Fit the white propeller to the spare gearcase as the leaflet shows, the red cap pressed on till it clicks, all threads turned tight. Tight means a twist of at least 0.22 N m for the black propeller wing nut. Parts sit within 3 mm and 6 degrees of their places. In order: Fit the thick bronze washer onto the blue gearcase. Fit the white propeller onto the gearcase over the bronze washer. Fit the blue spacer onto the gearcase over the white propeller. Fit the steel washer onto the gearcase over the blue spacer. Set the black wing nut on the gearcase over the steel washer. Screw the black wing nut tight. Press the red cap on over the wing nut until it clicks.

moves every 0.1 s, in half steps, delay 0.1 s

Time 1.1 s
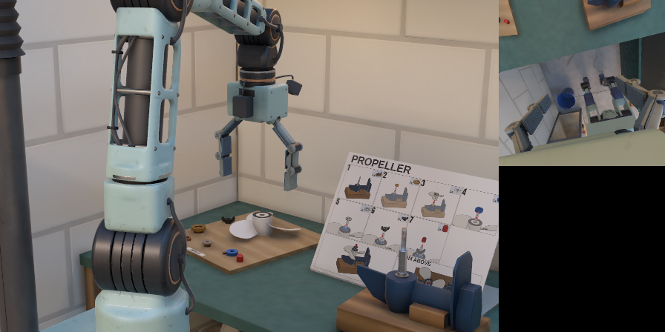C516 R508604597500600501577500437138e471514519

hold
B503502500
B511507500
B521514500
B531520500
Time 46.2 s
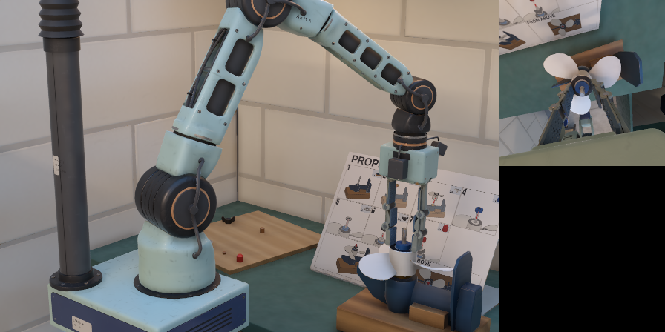C516 R579636613500600500577500436043e507523588

R491428511500500500497
R481420524
R459440545
R442470565
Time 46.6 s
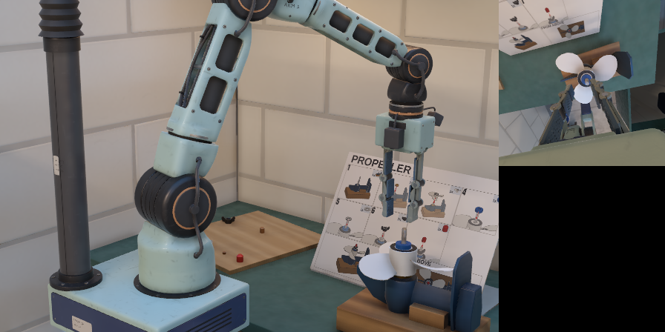C516 R576621616501600501577500436040e501520585

R434500574
R434518574499500502500
R431530575
R434534574
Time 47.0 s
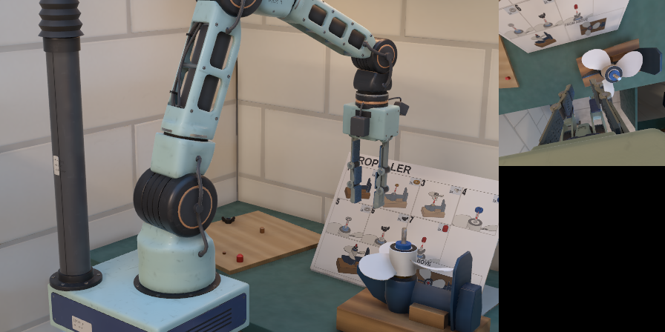C516 R561621633500600500577500436040e495518586

R435534573
R435532573
R434532574
R435534573500500500500
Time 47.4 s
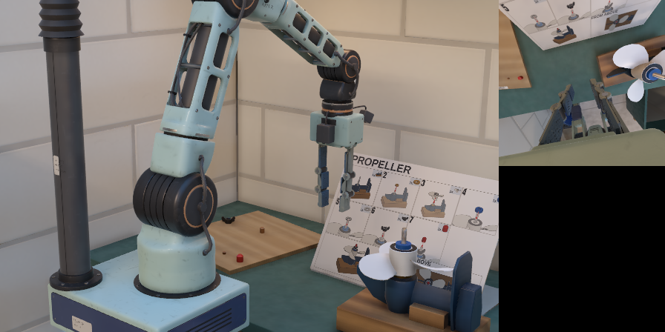C516 R547629649500600500577500436040e493519591

R434534574
R436532571
R435532573
R435534573
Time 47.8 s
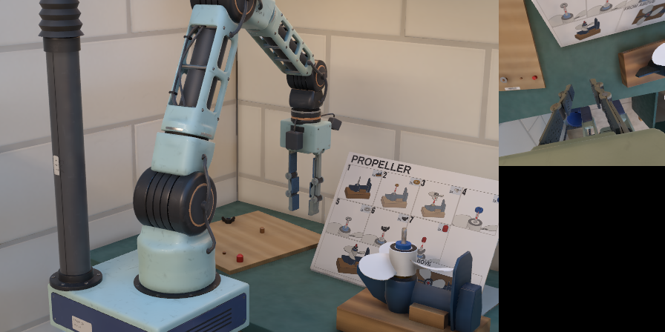C516 R532636665500600499577500436040e492522600

R434534574
R434534574
R434534574
R435532573
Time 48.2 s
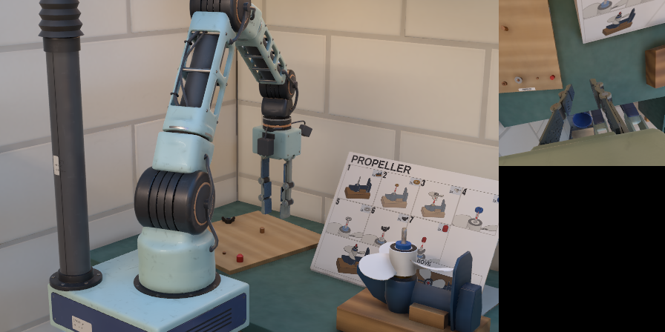C516 R517644682500600499577500436040e490527611

R435532573
R436532571e474536554
R435534573
R434534574
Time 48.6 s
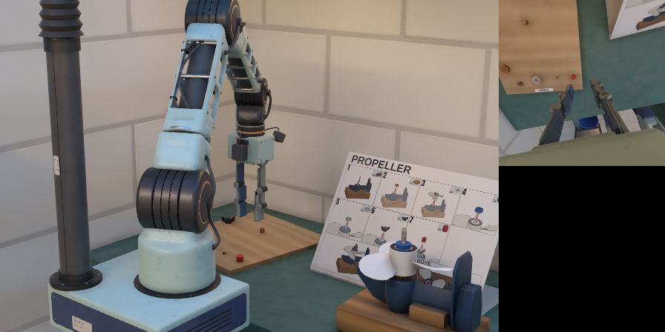C516 R503651698499600499577500436040e486535624

R437534574
R438536572
R437538569
R442540565
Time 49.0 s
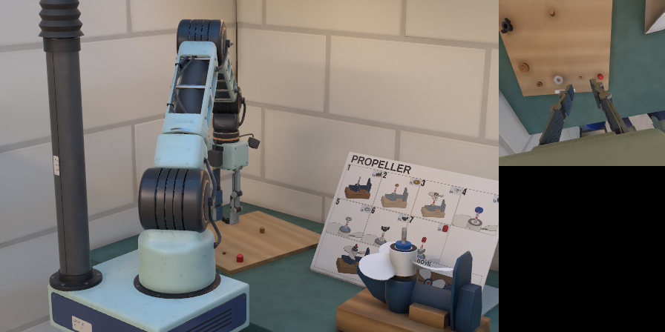C516 R488659714499600499577500436040e480546636

R453540554503500499500
R463540541
R478532524
R490524513
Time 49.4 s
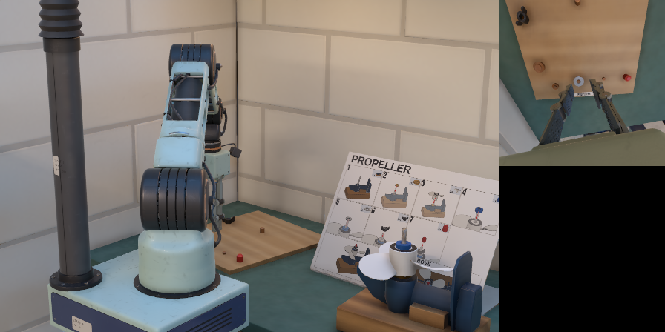C516 R478668725500600499577500436040e475559645

R497512505
hold
hold
hold
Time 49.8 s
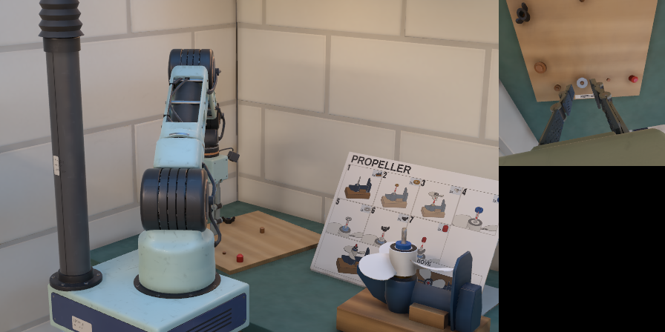C516 R477670726500600500577500436040e474562647

hold
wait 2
R500518500
R500534500
R500536500498498499500
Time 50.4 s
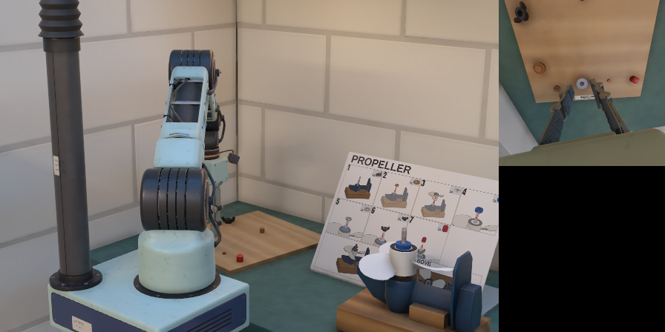C516 R478673726500600500577500436040e474562647

R500524500
R500514500
R500504500
hold
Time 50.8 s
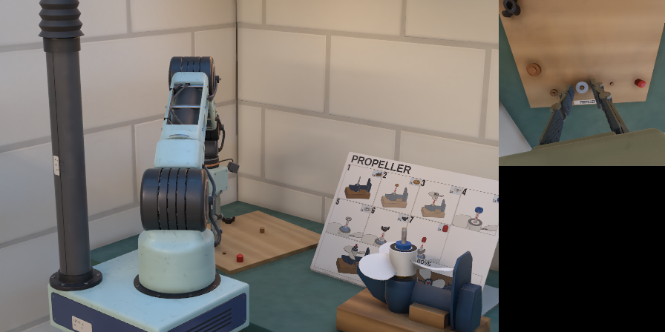C516 R478677726500600499577500437040e474566649

R500500500
hold
R500500500500500500483
hold
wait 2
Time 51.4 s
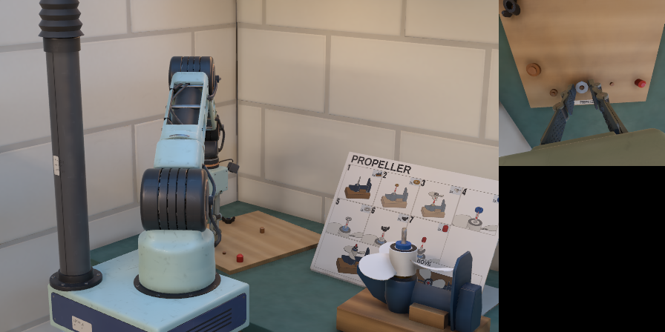C516 R478677726500600499577500437027e474565649

hold
hold
R500500500500500500495
hold
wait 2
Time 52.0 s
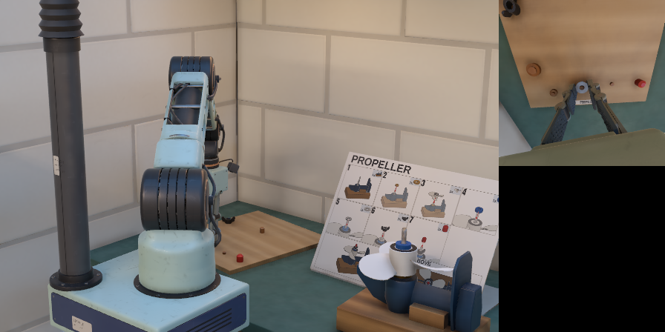C516 R478677726500600499577500437027e474565649

hold
R500476500
R504450498
R519430481
R537426459
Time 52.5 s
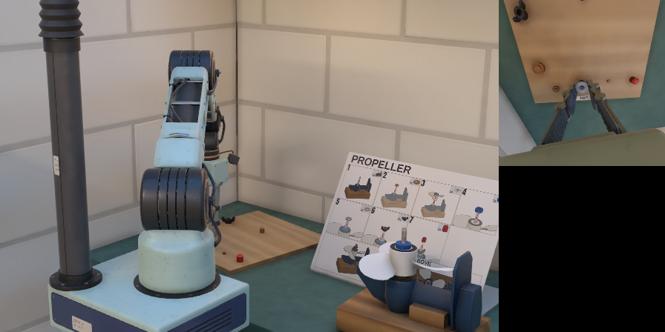C516 R478670725500600500578500437027e474562647

R551434442
R563448431
R567460424
R568464422
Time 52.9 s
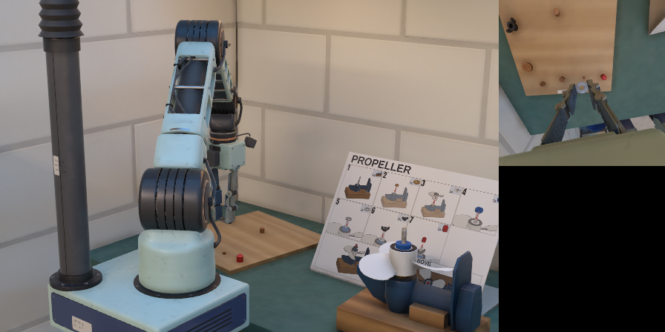C516 R490657712500600501578500437027e479546637

R569466420
R570468423
R571470421
R570470423499502502500
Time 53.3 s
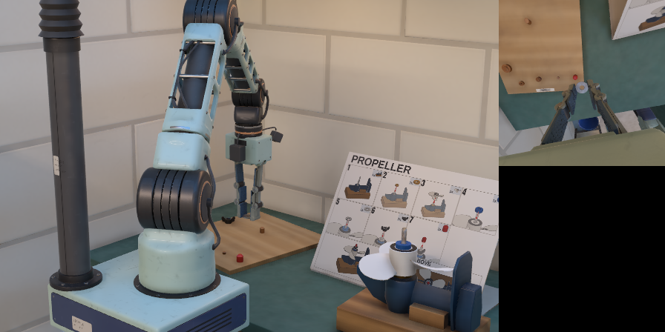C516 R506649695500600500578500437027e485534624

R570468423
R571468421
R568468422
R568470422
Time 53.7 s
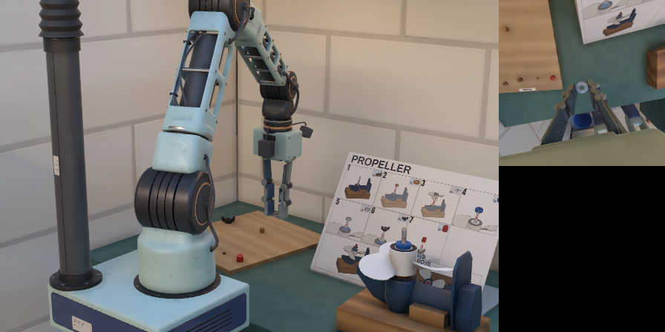C516 R521642677499600501577501436027e490527611

R567470424
R570470423
R570468423
R567470424
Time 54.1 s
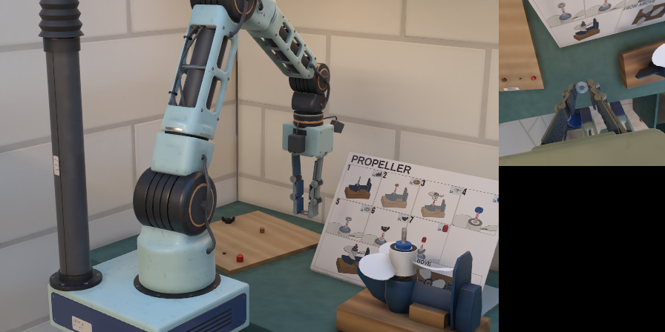C516 R537636660500600500577501436027e492522600

R567470424
R570468423
R570468423
R570468423
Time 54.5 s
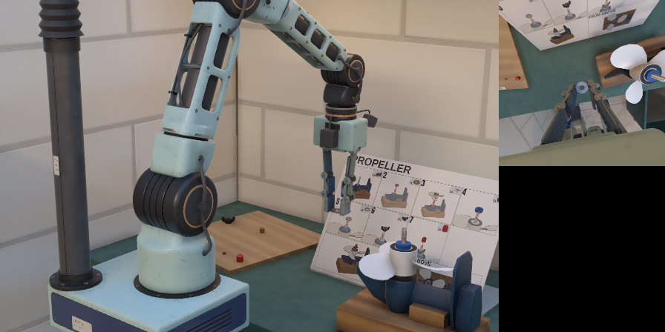C516 R552629643500600500577500436027e493519591

R569470425
R570472423
R569476425
R566482426
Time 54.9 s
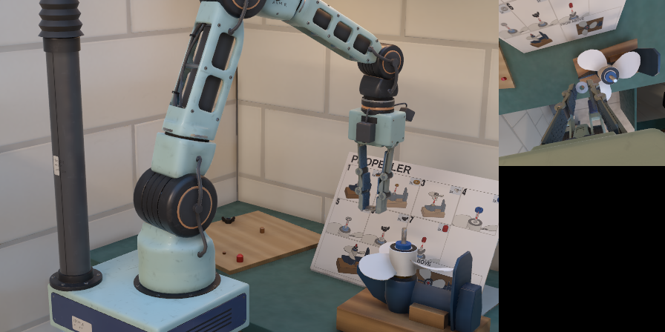C516 R567622626500600500577500436027e496519587

R557496436
R543512451
R524522472
R508524491
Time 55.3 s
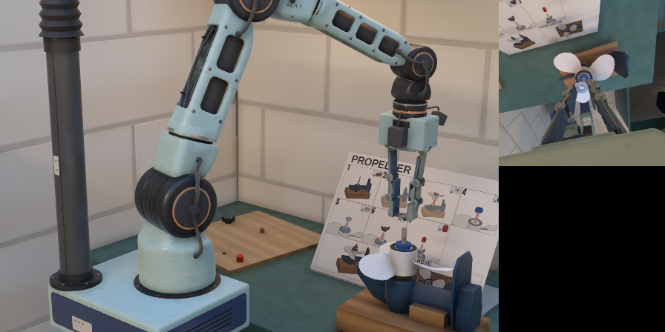C516 R579622613499600500577500436027e502520585

R500516500
hold
hold
hold
hold
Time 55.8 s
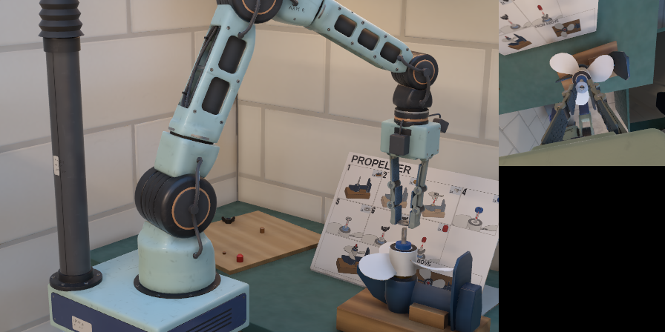C516 R579625613500600499577500436027e503521586

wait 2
R500502500
R500506500
R500510500
R500512500
R500512500
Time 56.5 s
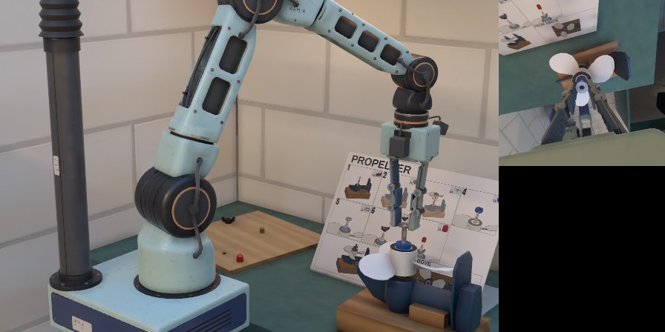C516 R579627613500600499577500436027e503521586

R500512500
R500512500
R500512500
R500510500
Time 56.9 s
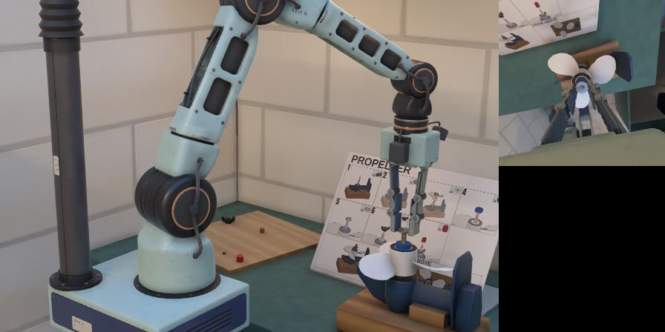C516 R579629613500600499577500436027e504521586

R500510500
R500510500
R500512500
R500512500
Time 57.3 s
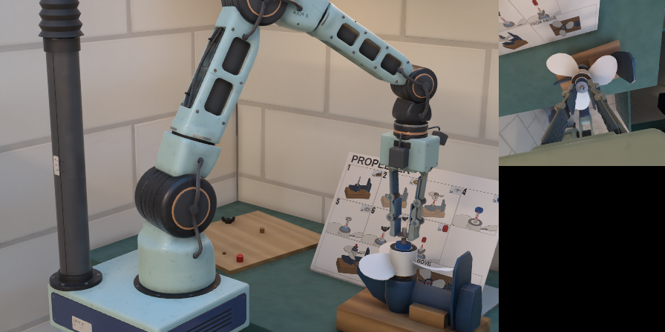C516 R579632613500600499577500436027e505522587

R500510500
R500510500
R500508500
hold
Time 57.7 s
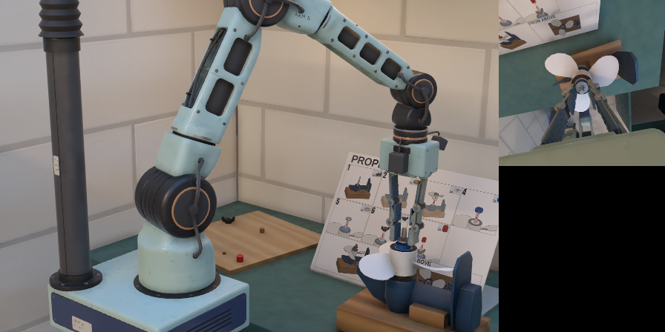C516 R579634613500600499577500436027e506522588

hold
R500500500500500500514
hold
hold
hold
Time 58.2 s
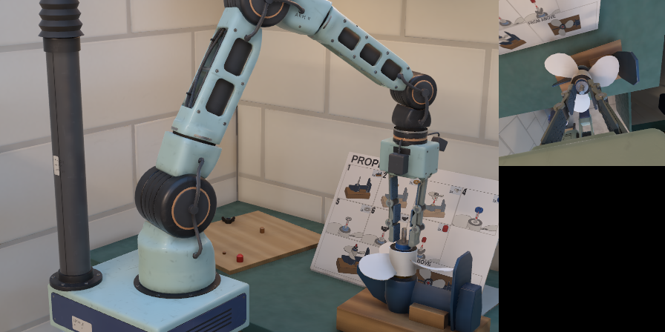C516 R579634613500600500577500436035e506522588

hold
hold
R500476500
R497450505503498499511
R482442529503496499500
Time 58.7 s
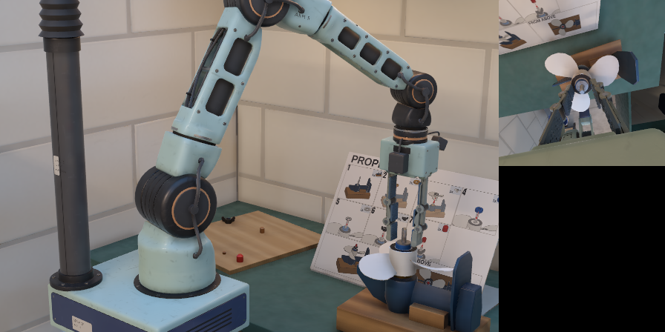C516 R579632613500600499577500436041e505522587

R467450557503494499500
R455472582502492497500
R450494591505492496500
R447508594507490497500
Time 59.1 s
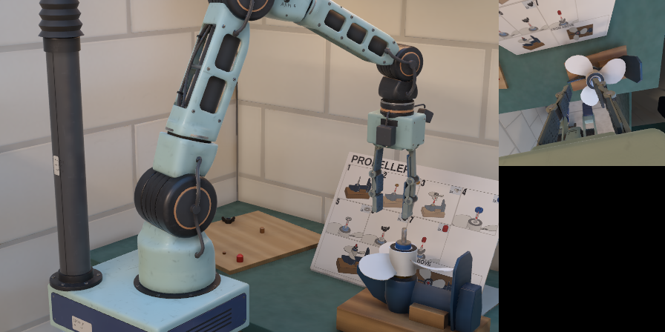C516 R573622624502600502580500440052e499519586

R447516594507490497500
R446518593507490497500
R447518592508488495500
R447518594508486495500
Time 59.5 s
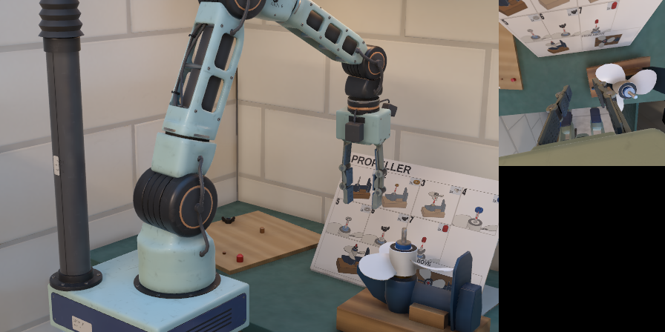C516 R561625645504600506584500446052e496519590

R448520593509486496500
R448522593509486496500
R450520591509486496500
R450520591510486495500
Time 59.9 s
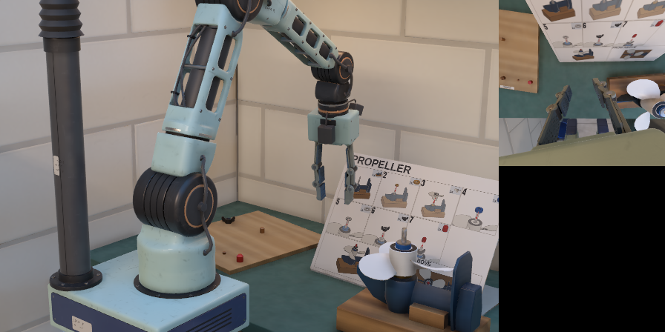C516 R549629666507599513589500455052e494521596

R448524593512486496500
R448524593511486497500
R448524593511484497500
R447526592511484497500
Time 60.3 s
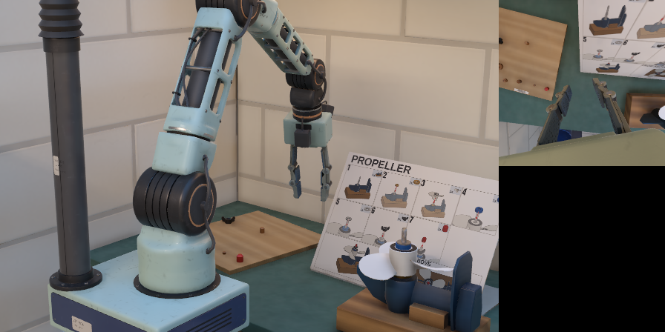C516 R538634686508598520594500465052e494524605

R450524591511486497500
R448526593511486497500
R450528591511486497500
R450528591511486497500
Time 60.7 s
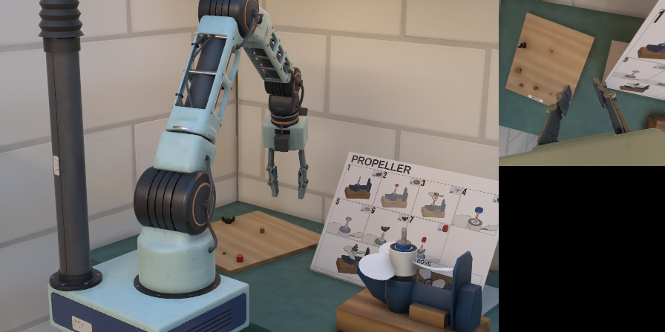C516 R526640707507596528597500476052e494530615

R448528593511486497500
R450530591510488499500
R451530589510488499500
R450532591510488499500
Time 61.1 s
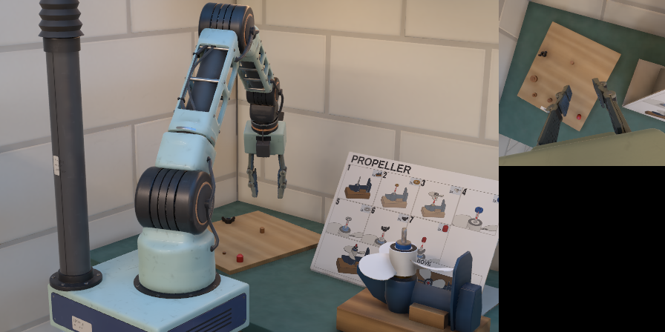C516 R514646727505594535599500486052e492539627

R450532591508488498500
R451534589508490498500
R449534588509490501500
R449538588507492500500
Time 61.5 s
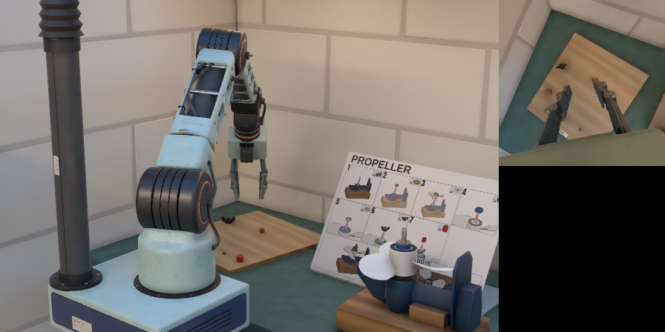C516 R503653747503591540600500494052e489553640

R457540582505494499500
R462542570505496499500
R472540553
R483534532
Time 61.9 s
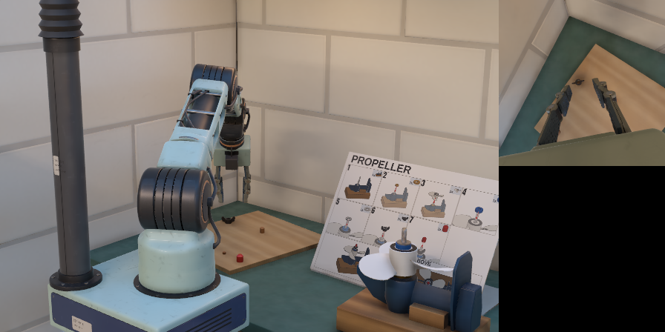C516 R493662765501590543600500499052e484573651

R492526516
R499512506
hold
hold
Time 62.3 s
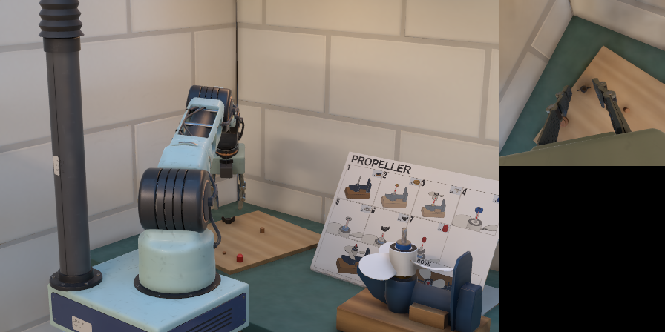C516 R490668769501590544600500499052e482582654

hold
hold
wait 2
R502516501
R502532501
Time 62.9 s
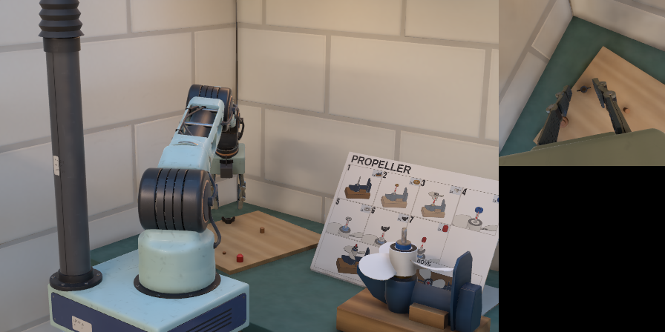C516 R490668769501590544600500499052e482581654

R500542500
R500540500
R500532500
R500522500
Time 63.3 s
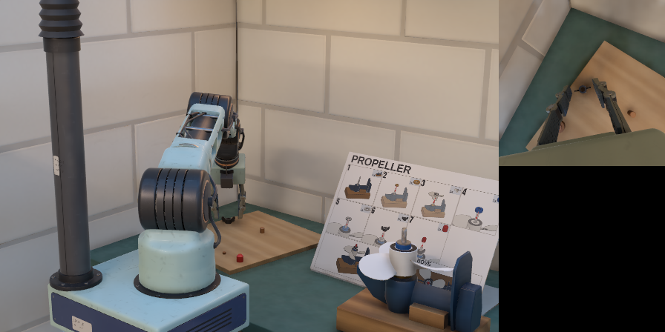C516 R490676769501590544600500499052e482586655

hold
hold
R500506500
hold
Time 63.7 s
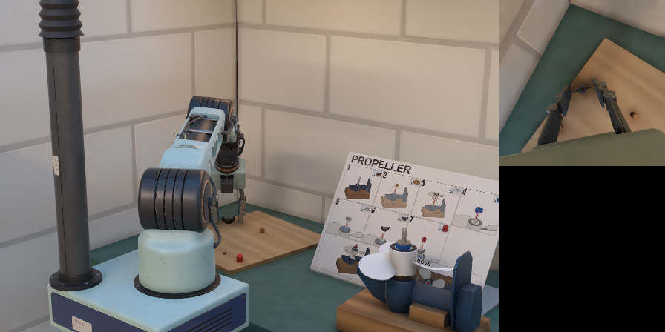C516 R490678770501589545600500499052e483588655

hold
R499502497
R499498497500500500480
hold
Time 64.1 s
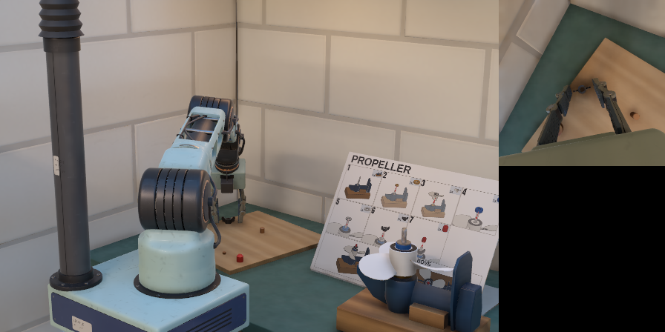C516 R490678769500589545600500499052e483587655

hold
hold
hold
hold
R500500500500500500494
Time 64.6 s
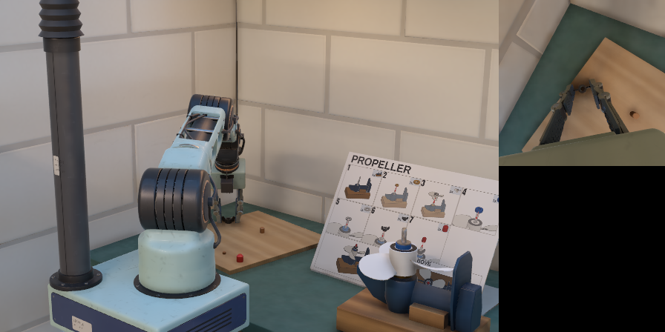C516 R490678769500589545600500499037e483587655

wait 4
R500476500
R501450498
R511430481499498502500
R524426461497494501500
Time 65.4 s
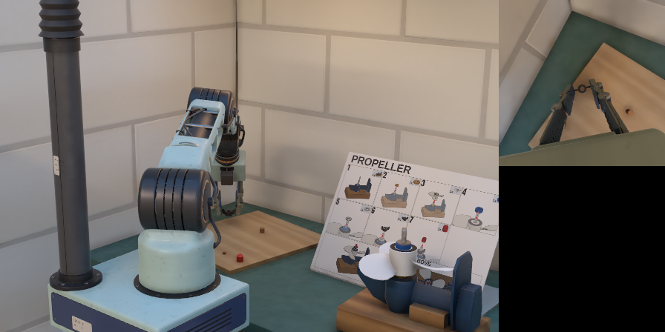C516 R491670769500589545600500499037e483583654

R537434438498492499500
R543450421499492502500
R547462414499492502500
R551468412497490501500
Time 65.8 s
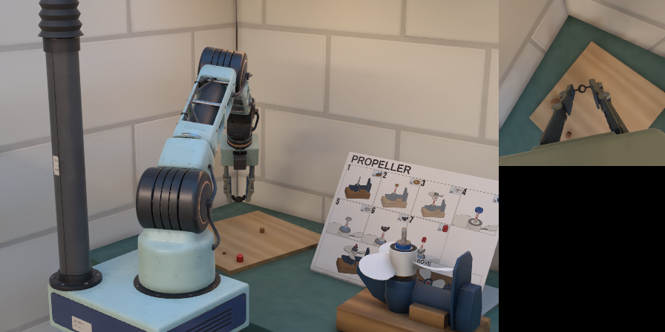C516 R499657754498589545600500505037e490561645

R549474411497488501500
R549476411497488501500
R551474412497488501500
R551474412499486502500
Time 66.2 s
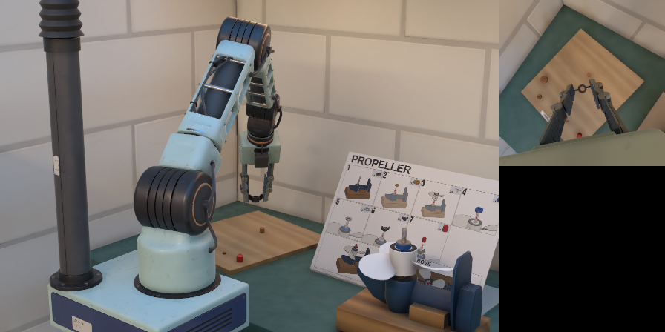C516 R510651735495589545599499513037e500546631

R551476412499486502500
R552476410497486501500
R549474411497486501500
R548474412499486502500e530472432
